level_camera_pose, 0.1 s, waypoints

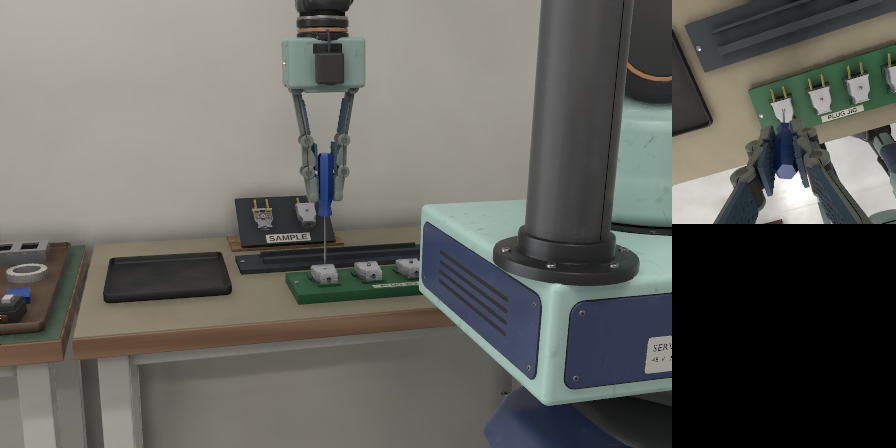R -13 187 937, 2 100 -2, 98 -1 21, 17. Base. Camera 1179, 0 25 97, 100 -1 0
R497547484502600498598499521017 B500500500

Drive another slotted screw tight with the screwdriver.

R503543486503600499574499567000
